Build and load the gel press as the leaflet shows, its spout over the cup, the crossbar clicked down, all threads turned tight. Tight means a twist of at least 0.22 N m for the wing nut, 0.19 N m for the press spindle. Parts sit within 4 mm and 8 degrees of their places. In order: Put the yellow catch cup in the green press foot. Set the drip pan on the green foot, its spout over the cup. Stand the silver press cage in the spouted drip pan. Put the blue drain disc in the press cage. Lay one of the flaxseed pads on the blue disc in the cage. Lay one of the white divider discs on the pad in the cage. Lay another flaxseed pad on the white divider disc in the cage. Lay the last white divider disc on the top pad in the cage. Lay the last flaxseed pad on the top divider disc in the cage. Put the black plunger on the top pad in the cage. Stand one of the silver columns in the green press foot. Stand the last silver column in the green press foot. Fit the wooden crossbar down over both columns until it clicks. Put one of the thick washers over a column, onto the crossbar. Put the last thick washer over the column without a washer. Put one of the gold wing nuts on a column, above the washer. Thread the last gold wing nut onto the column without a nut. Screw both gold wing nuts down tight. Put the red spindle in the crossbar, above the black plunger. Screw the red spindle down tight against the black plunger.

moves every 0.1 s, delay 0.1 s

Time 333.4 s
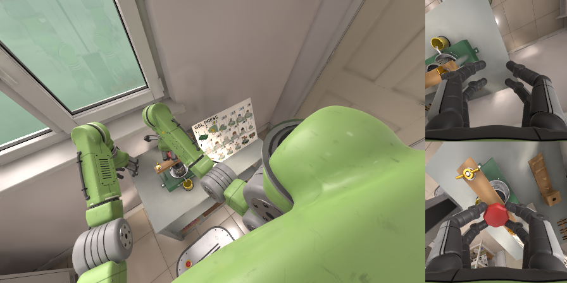C553 R453653347500600500491500600030t519477646i518523646m482523646r482476646e506615297 L407653324500600499402500481035t519525646i518474646m482475646r482526646e436610255

R501499498500455500500t499494500i500506500m500507500r500495500
R501499499500446500500m500507500
R501499499500441500500m500503500
R501500499500440500500
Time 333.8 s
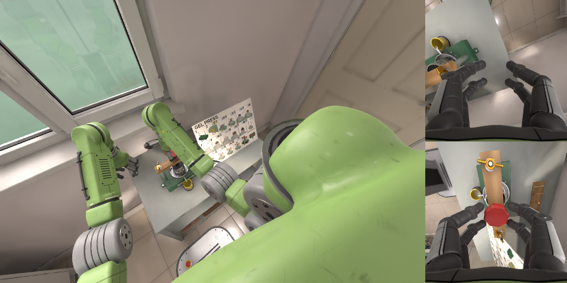C553 R453653347500600500424500565042t518471646i518529646m482530646r482471646e507612296 L407653324500600499402500481035t519525646i518474646m482475646r482526646e436610255

R500500499500440500500m500499500
R500500499500439500500
R501499499500439500500
R501499499500440500500
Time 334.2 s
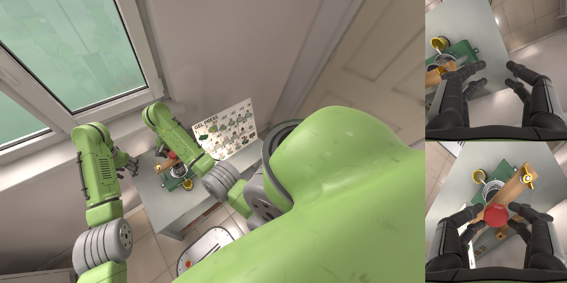C553 R453653347500600500400500495043t518471646i518529646m482530646r482471646e508608296 L407653324500600499402500481035t519525646i518474646m482475646r482526646e436610255

R501499499500440500500
R501499499500440500500e500496500
R500499499500440500500
R500500499500440500500e499502501 Le499499501
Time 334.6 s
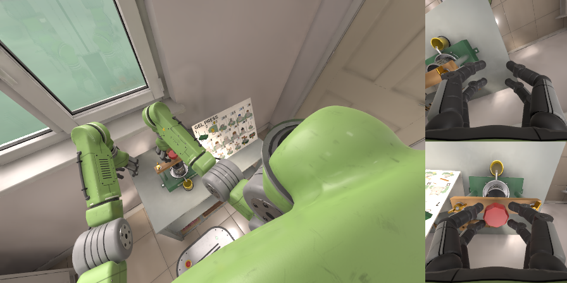C553 R453652347500600500447500416043t518471646i518529646m482530646r482471646e508605295 L407653324500600499402500481035t519525646i518474646m482475646r482526646e436610255

R500499499500440500500e499502501
R501499499500440500500e499501501
R501499499500439500500e499499501
R501500499500439500500e499501501
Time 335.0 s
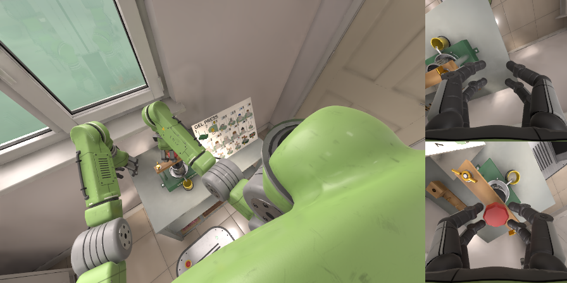C553 R453652347500600500529500404043t518471646i518529646m482530646r482471646e508605295 L407653324500600500402500481035t519525646i518474646m482475646r482526646e436609255

R501500499500440500500e499501501
R500499499500440501500e500499500
R500499499500440501500e500500500
R501499499501439500500e499501501
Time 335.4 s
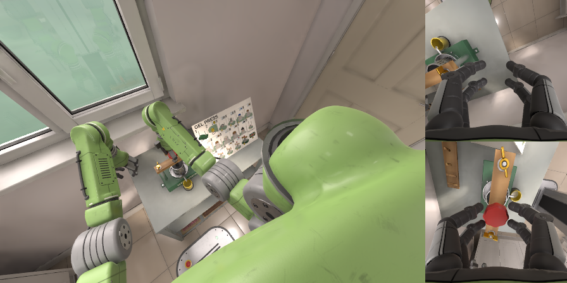C553 R453652347500600499586500449043t518471646i518529646m482530646r482471646e508605295 L407653324500600499402500481035t519525646i518474646m482475646r482526646e436609255

R501499499501440500500e499501501
R500499499500440500500e499500501
R501500499500439500500e499500501
R501500499500443500500
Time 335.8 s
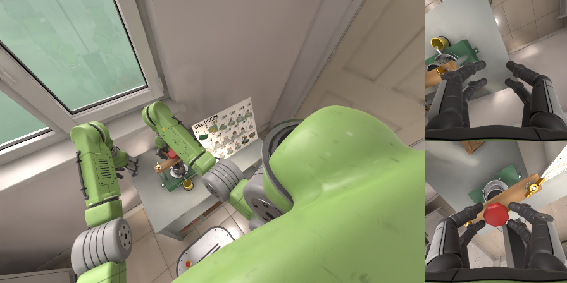C553 R453652347500600500595500532043t518471646i518529646m482530646r482471646e508605295 L407652324500600499402500481035t519525646i518474646m482475646r482526646e436609255

R501499499500463500500e499499501 Le499499501
R501499499500485500500
hold
hold
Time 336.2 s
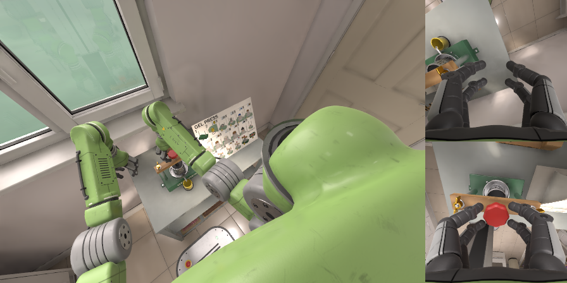C553 R453652347500600500572500569043t518471646i518529646m482530646r482471646e508605295 L407652324500600499402500481035t519525646i518474646m482475646r482526646e436608255

hold
hold
hold
R500500499
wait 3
R501499499500501500500t500504500i500495500m500495500r500505500
R501499499500502500500t500510500i500490500m500490500r500510500
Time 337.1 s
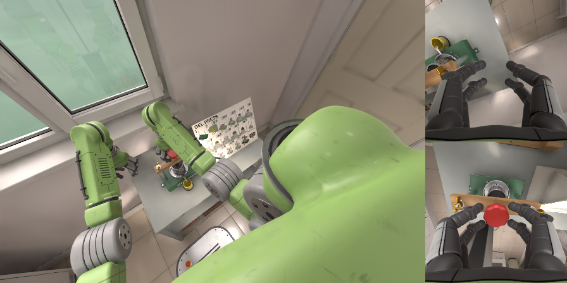C553 R453652347500600500573500569041t518472646i518529646m482529646r482472646e508605295 L407652324500600499402500481035t519525646i518474646m482475646r482526646e436608255

R501499499500503500500t500503500i500495499m500495499r500505499
R501500499500505500500t500511497i500482494m500482494r500518494
R501500499500514500500t500519493i500471488m500472488r500528488
R500499499501525500500t500523491i500468486m500469486r500532486
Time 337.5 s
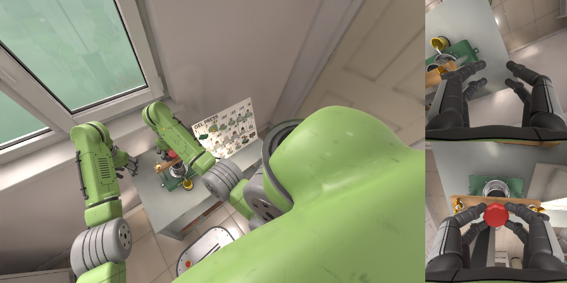C553 R453652347500600500579500561027t518478645i518521645m482521645r482479645e508605295 L407652324500600499402500481035t519525646i518474646m482475646r482526646e436608255

R500499499501541500500t500517493i500476490m500476490r500525489
R500499499500553500500r500525490
R500499499500560500500t500519492i500472487m500473488r500528487
R500499499500562500500t500522491i500468485m500469486r500532485
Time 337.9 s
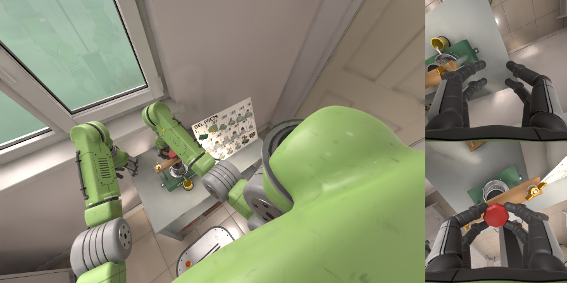C553 R453652347500600500600500497026t519479645i518521645m482521645r482479645e507609296 L407652324500600499402500481035t519525646i518474646m482475646r482526646e436608255

R501499499500562500500t499524489i500465482m500466483r500535482
R501498500500562500500e498503502
R501498500500561500500
R501498499500561500500e498500501
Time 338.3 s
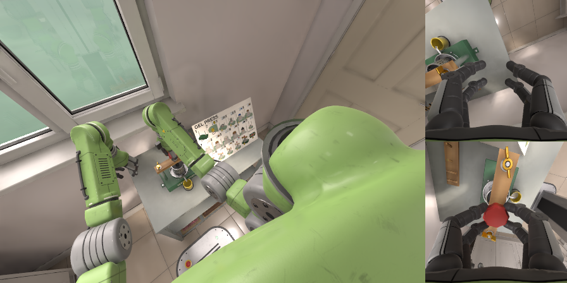C553 R453653347500600500553500415025t519479645i518521645m482520645r482480645e507613296 L407653324500600499402500481035t519525646i518474646m482475646r482526646e436609255

R501498499500562500500e498499501
R501499499500562500500e498497500
R501498499500562500500e499499501 Le499503502
R501498499500562500500e499499501
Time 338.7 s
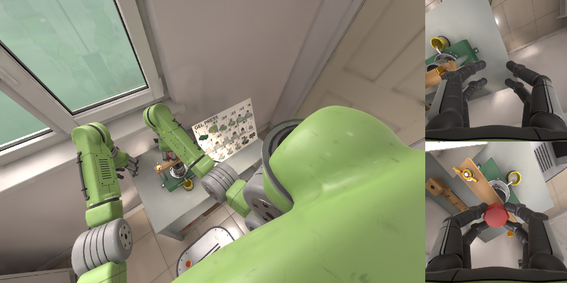C553 R453653347500600500469500405025t519479645i518521645m482520645r482480645e507613296 L407653324500600499402500481035t519525646i518474646m482475646r482526646e436609255

R501498499500562500500e499499501
R501498499500561500500e499498501
R501498499500562500500e499499501
R501498499500562500500e499500501
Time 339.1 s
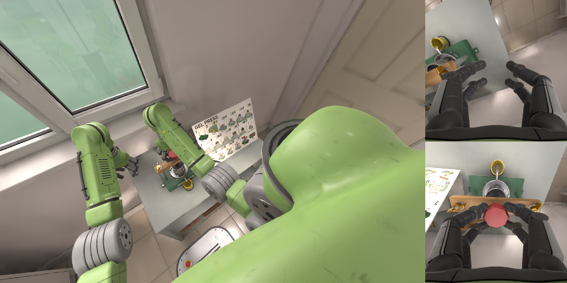C553 R453654347500600500407500463025t519479645i518521645m482520645r482480645e507613296 L407653324500600499402500481035t519525646i518474646m482475646r482526646e436610255

R501498499500562500500e499500501
R501498499500562500500e499500501
R501498499500562500500e500499501
R501498499500561500500e500499501
